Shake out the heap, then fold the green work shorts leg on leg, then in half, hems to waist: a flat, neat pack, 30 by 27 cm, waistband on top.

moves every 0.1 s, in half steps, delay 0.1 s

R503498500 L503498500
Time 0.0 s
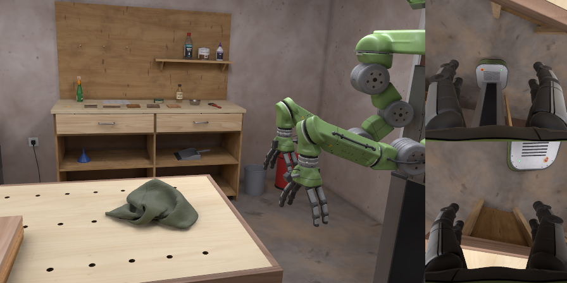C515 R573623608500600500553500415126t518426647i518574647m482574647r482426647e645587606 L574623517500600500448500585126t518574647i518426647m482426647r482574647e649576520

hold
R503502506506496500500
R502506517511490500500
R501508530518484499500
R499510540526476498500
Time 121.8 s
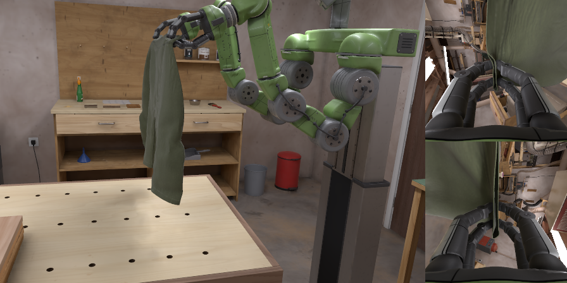C515 R451499594412540475461408489000t518491647i518507648m482506648r482491647e532546620 L473499517412541475539591511000t520504647i518490647m482492647r482508648e559544538

R586634523503500489500 L584636522502500490500
R556572516 L555574514502500493500
R508504503e492506497 L510504502500498497500
R452428487500500503500e441442479 L454428486498498504500e424448487
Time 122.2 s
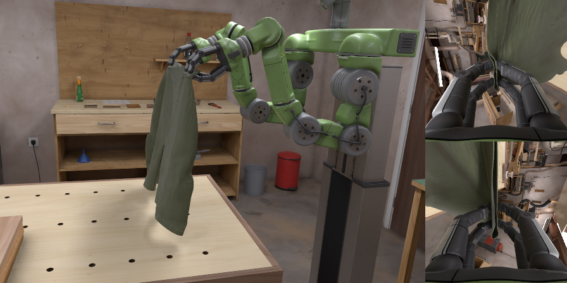C515 R466521598414545475457411488000t518491647i518507648m482506648r482490647e544564624 L487521521414546476544589512000t520504647i518490647m482492647r482508648e572562541

R416374478497500508500 L416374478497500508500
R438406484 L440406483
R514524506501500499500 L516524502500500497500
R581612525503500494500 L582612522502500493500
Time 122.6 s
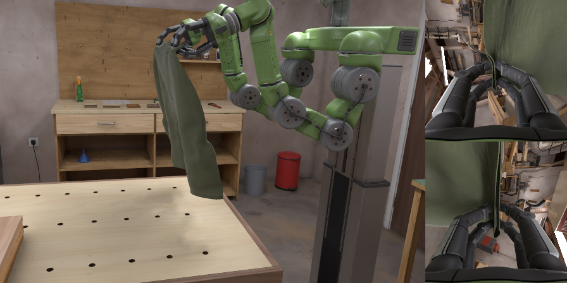C515 R453504594413543475459410489000t518491647i518507648m482506648r482491647e534549621 L474504517413543475541590511000t520504647i518490647m482492647r482508648e559548538

R589598523502500496500 L589600523500500494500
R551542515 L551544513
R486472497500500500500 L487472495500498500500
R427406481498500504500 L428406480500498506500
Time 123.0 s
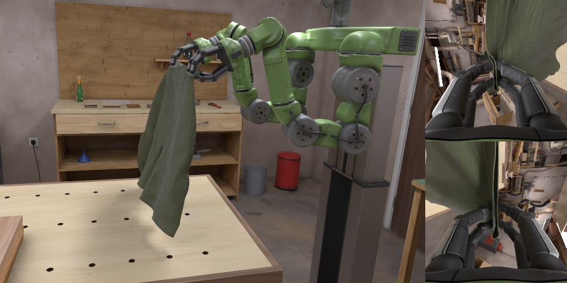C515 R467521598414545475457411488000t518491647i518507648m482506648r482491647e545565625 L488521521414545476544589512000t520504647i518490647m482492647r482508648e571564540

R404370475497500508500 L406370474498500510500
R462450492498500504500 L462452489498500504500
R545566512501500499500 L546566511500500497500
R596620528503500494500 L598620525502500493500
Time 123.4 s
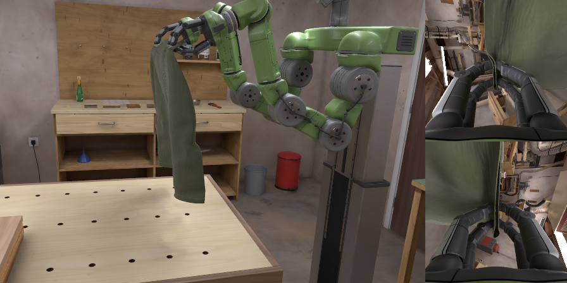C515 R452506594413543475458410488000t518491647i518507648m482506648r482491647e535549621 L473506517413543475542590512000t520504647i518490647m482492647r482508648e560548538

R580574523502500496500 L583574520500500494500
R528516509e496520498 L528516506
R458442490500502503500e441456479 L458444488500500503500e424462487
R406380476497502508500 L406384474497500508500
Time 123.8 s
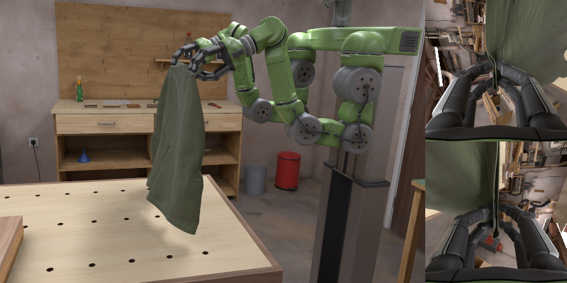C515 R467520599414545475457411487000t518491647i518507648m482506648r482491647e545564625 L489520521414545476544589512000t520504647i518490647m482492647r482508648e572562541

R406370476497500508500 L406370474496498510500
R452424487498500507500 L454426486
L506468500
R527482508 L528482506
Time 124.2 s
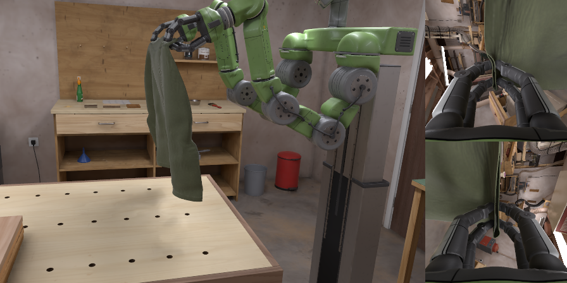C515 R449501593413542475459409489000t518491647i518507648m482506648r482491647e532546620 L470501516413543475541590511000t520504647i518490647m482492647r482508648e555545537

hold
hold
L493504496500500500500
L490506496
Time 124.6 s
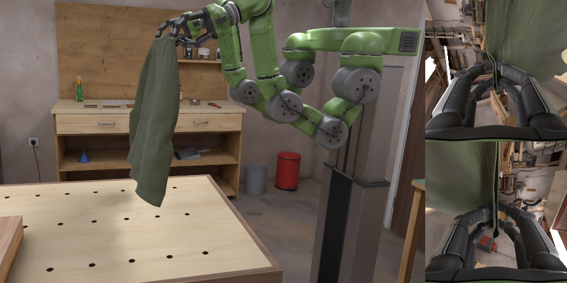C515 R453498595412540475462408489000t518491647i518507648m482506648r482491647e532546620 L475498517412540475539591511000t520504647i518490647m482492647r482508648e555545537

hold
hold
hold
hold
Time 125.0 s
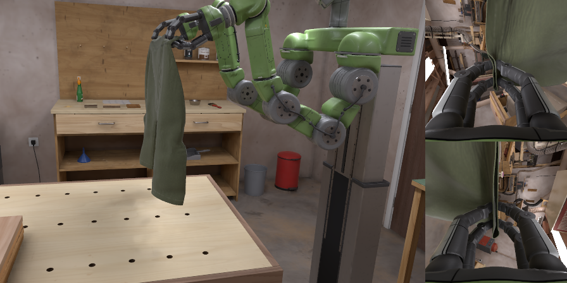C515 R450499594412540475461409489000t518491647i518507648m482506648r482491647e532546620 L472499516412541475540591511000t520504647i518490647m482492647r482508648e555545537

hold
hold
hold
hold
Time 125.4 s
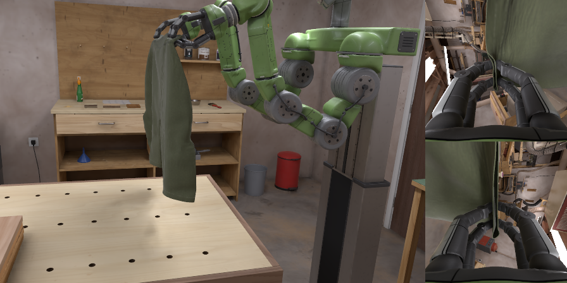C515 R452499594412540475462408489000t518491647i518507648m482506648r482491647e532546620 L473499517412541475539591511000t520504647i518490647m482492647r482508648e555545537

hold
hold
hold
hold
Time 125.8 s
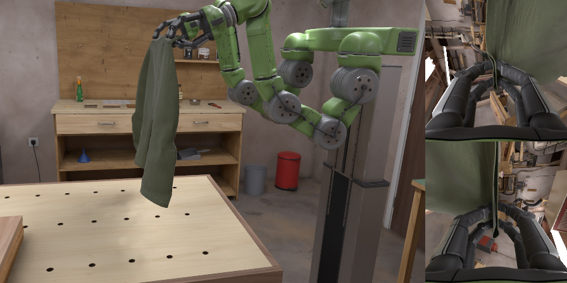C515 R451499594412540475461408489000t518491647i518507648m482506648r482491647e532546620 L473499517412541475539591511000t520504647i518490647m482492647r482508648e555545537

hold
hold
hold
hold
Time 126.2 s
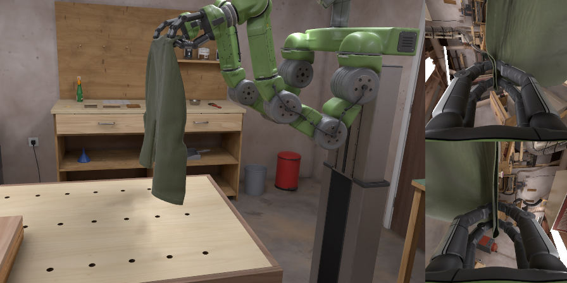C515 R451499594412540475461408489000t518491647i518507648m482506648r482491647e532546620 L473499517412541475539591511000t520504647i518490647m482492647r482508648e555545537

hold
hold
hold
hold
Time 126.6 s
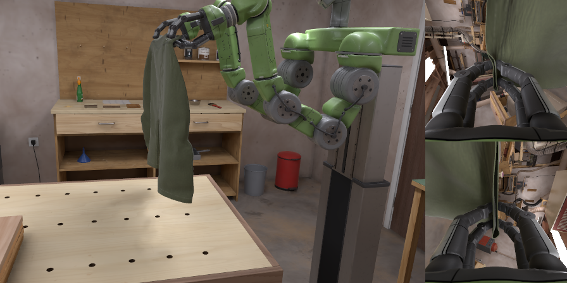C515 R451499594412540475461408489000t518491647i518507648m482506648r482491647e532546620 L473499517412541475539591511000t520504647i518490647m482492647r482508648e555545537

hold
hold
hold
hold
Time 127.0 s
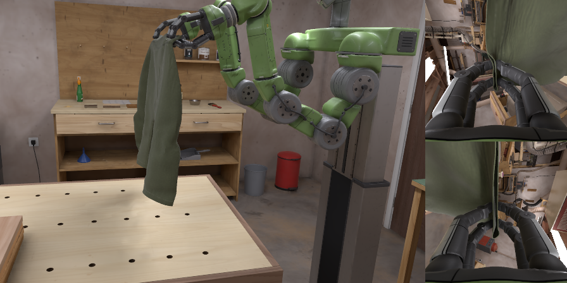C515 R451499594412540475461408489000t518491647i518507648m482506648r482491647e532546620 L473499517412541475539591511000t520504647i518490647m482492647r482508648e555545537

hold
hold
hold
hold
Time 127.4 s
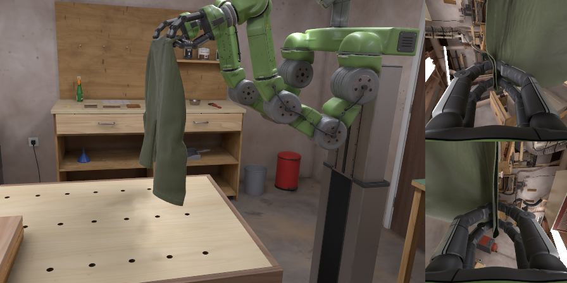C515 R451499594412540475461408489000t518491647i518507648m482506648r482491647e532546620 L473499517412541475539591511000t520504647i518490647m482492647r482508648e555545537

hold
hold
hold
B494500500
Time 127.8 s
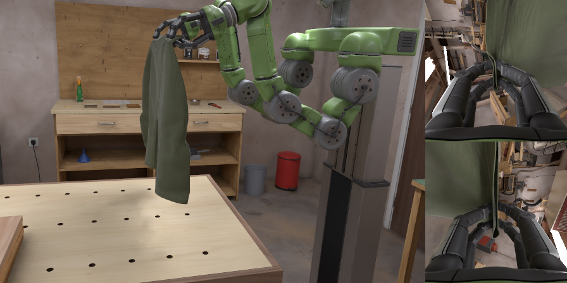C515 R451499594412540475461408489000t518491647i518507648m482506648r482491647e532546620 L473499517412541475539591511000t520504647i518490647m482492647r482508648e555545537

B482500500
B468500500
B456499501
B446499501
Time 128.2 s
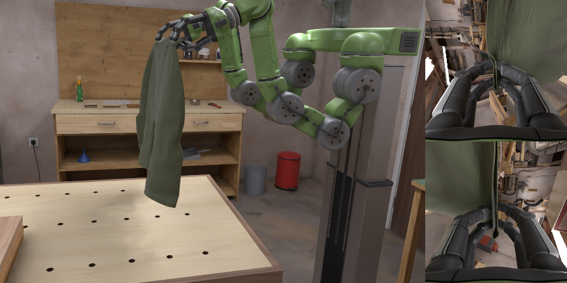C515 R455500595412541475461409489000t518491647i518507648m482506648r482491647e539546622 L477500518413542475540591511000t520504647i518490647m482492647r482508648e562545539

B440499501
B439500500
B441500500
B448500500
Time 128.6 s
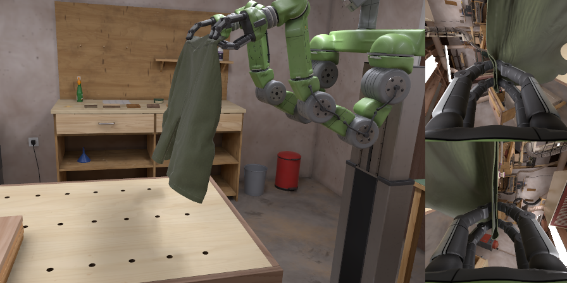C515 R484498603412540475462408489000t518491647i518507648m482506648r482491647e563546629 L506498526412540475539592511000t520504647i518490647m482492647r482508648e586545546

B458499501
B471499501
B485500500
hold
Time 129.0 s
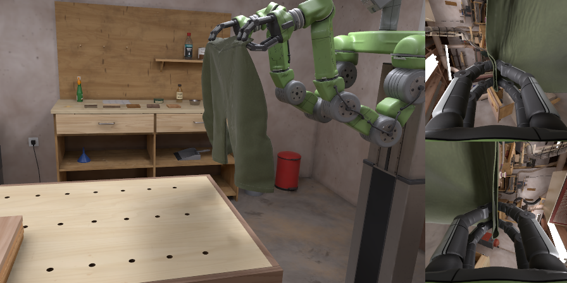C515 R502498608412540475462408489000t518491647i518507648m482506648r482491647e580546634 L523498530412540474539591511000t520504647i518490647m482492647r482508648e604545551

hold
hold
hold
hold
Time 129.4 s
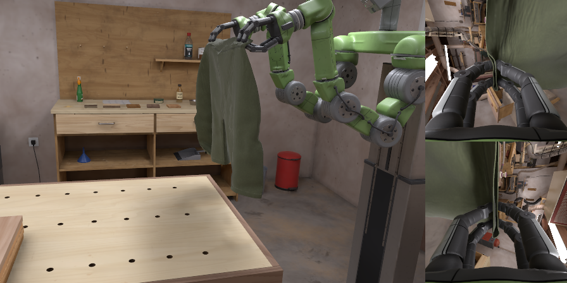C515 R500500608412540475461409489000t518491647i518507648m482506648r482491647e581546634 L521500530412541475540591511000t520504647i518490647m482492647r482508648e605545551

hold
hold
hold
hold
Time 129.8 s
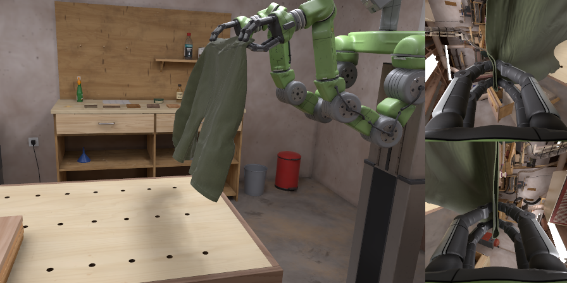C515 R502499608412540475462408489000t518491647i518507648m482506648r482491647e582546634 L524499531412541475539591511000t520504647i518490647m482492647r482508648e605545551

L499500499
hold
hold
hold
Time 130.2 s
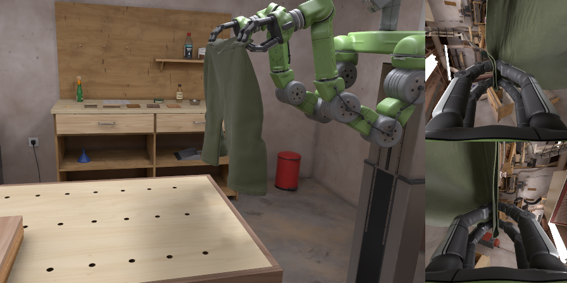C515 R501499608412540475461408489000t518491647i518507648m482506648r482491647e581546634 L522499530412541475539591511000t520504647i518490647m482492647r482508648e605545551

R522504506 L522504506
R538516511 L537516509
R552524514 L551526513
R560532517 L562532516500500500500
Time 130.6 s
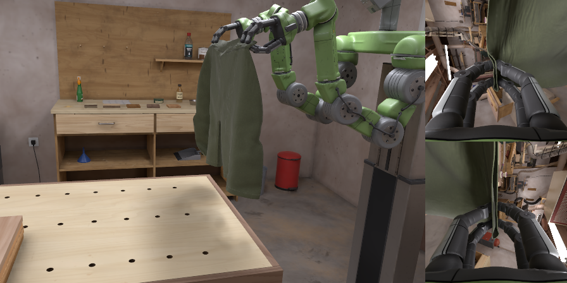C515 R504501609412540475462408489000t518491647i518507648m482506648r482491647e584548635 L526501532412541475539591511000t520504647i518490647m482492647r482508648e607547552

R565540519 L567540519
R566544520 L567546519
R560548517 L560550517
R553552515 L555552514
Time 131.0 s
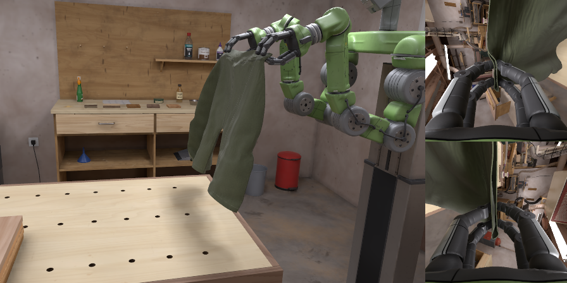C515 R517509612412539475462408489000t518491647i518507648m482506648r482491647e592558637 L539509535412540475539592511000t520504647i518490647m482492647r482508648e616557554

R545556512500500497500 L546556511
R538558511502502496500 L538558511502500496500
R532560511503502489500 L531560509503500489500
R528562509505500482500 L530562508505500482500
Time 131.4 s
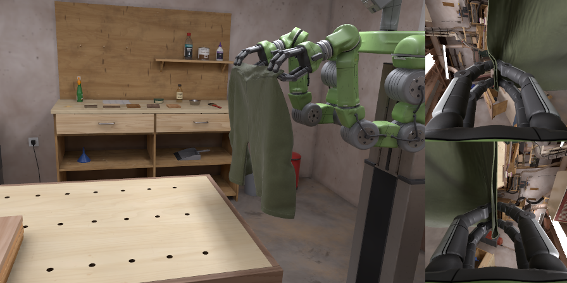C515 R526521615412541475461409489000t518491647i518507648m482506648r482491647e602569640 L548521538412541475539591511000t520504647i518490647m482492647r482508648e626569556

R524564508506500480500 L527566508506500480500
R522568506506500480500 L525570506506500480500
R521572508505500479500 L522574506505500479500
R520574506505500479500 L521574505505500479500
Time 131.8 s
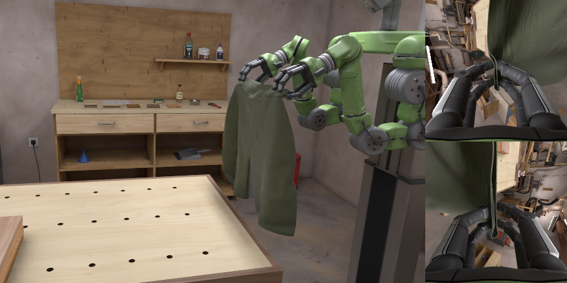C515 R531536617418553477449415486000t518491647i518507648m482506648r482491647e609574644 L553536539418553477551585515000t520504647i518490647m482493647r482508648e634573558

R517576506506500480500 L517574503505500479500
R514576503506500480500 L513576502505500479500
R508574503505500479500 L510576502505500479500
R504574502505500479500 L507576502506500480500
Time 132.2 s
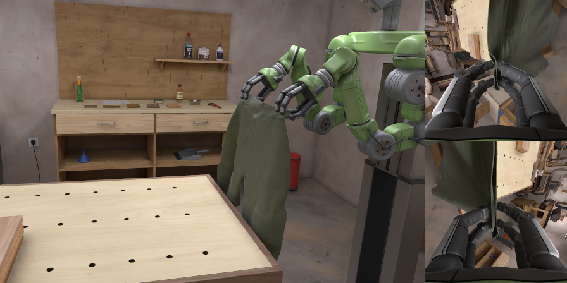C515 R535555618428567480436425482000t518491647i518507648m482506648r482490647e617579648 L557555540429567480565574518000t520504647i518490647m482493647r482508648e643578559

R501574501506500480500 L501574501506500480500
R500576500506500480500 L499574499505500479500
R497576500506500480500 L497574497505500479500
R496576498505500482500 L496576498505500482500
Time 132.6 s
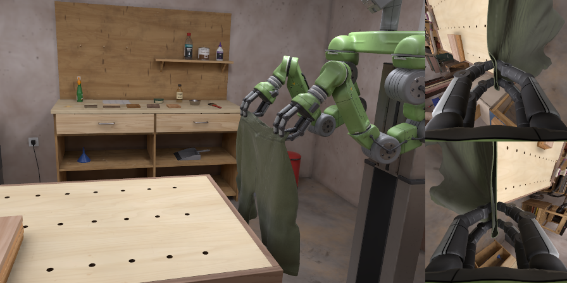C515 R535570618438576483427435480000t518491647i518507648m482506648r482490647e620581649 L557570540438577483574564521000t520504647i518490647m482493647r482508648e645580559

R493574498505500482500 L493576498505500482500
R492574500506500480500 L492574497505500482500
R490570498505500482500 L492570497505500482500
R489568497505500482500 L489568497505500482500
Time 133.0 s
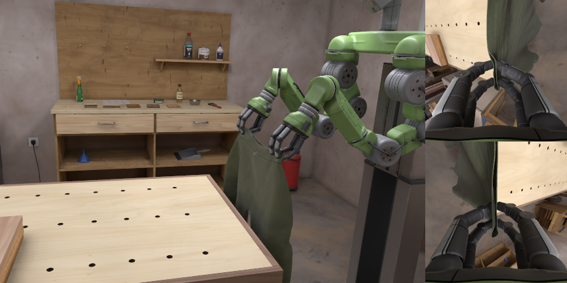C515 R533589617451586487417449477000t518491647i518507648m482506648r482490647e619583649 L555589540451586486583551523000t520504647i518490647m482493647r482508648e645583558

R483562497503500486500 L483562494503500486500
R476558495502500490500 L476558492502500490500
R465554492502500493500 L465554489502500493500
R455550488502500496500 L455552488503500494500
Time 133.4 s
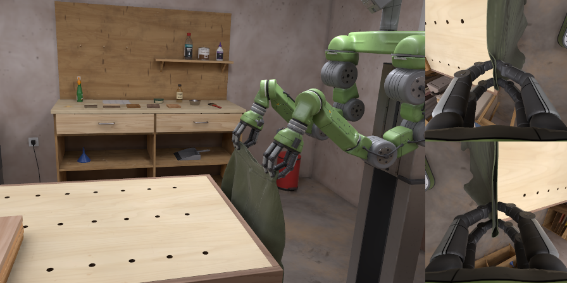C515 R530602616459591489413458476000t518491647i518507648m482506648r482490647e616585649 L551601539459591488587542524000t520504647i518490647m482493647r482508648e642584558

R449544485502500496500 L451546486502500496500
R451536486 L451536486500500497500
R461524491500500497500 L459524489
R472516494 L473516492500500500500
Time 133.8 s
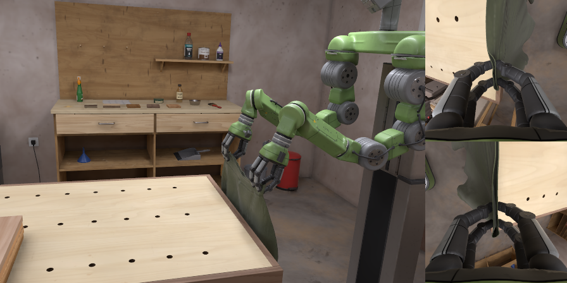C515 R519612613463592490411462475000t518491647i518507648m482506648r482490647e608585646 L541612536464593490589538525000t520504647i518490647m482493647r482508648e633585556

R486506497 L489506497500500500500
Re480526494 Le480526497
hold
Re485520495
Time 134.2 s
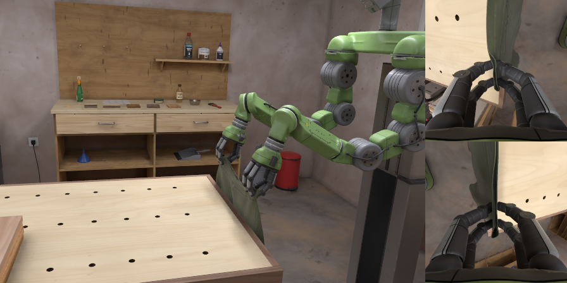C515 R515615612464593490411463475000t518491647i518507648m482506648r482490647e605586644 L537615535464593490589537525000t520504647i518490647m482493647r482508648e629587555

hold
hold
hold
hold
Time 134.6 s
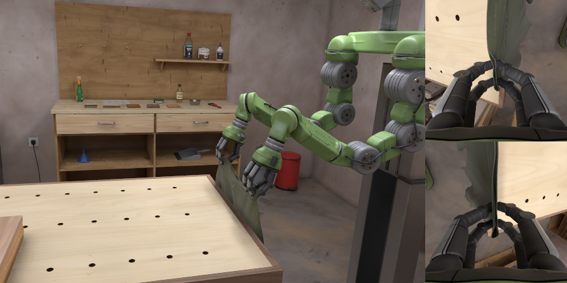C515 R515615612464593490411462475000t518491647i518507648m482506648r482490647e604586644 L537615535464593490589537525000t520504647i518490647m482493647r482508648e629588555

hold
hold
hold
hold
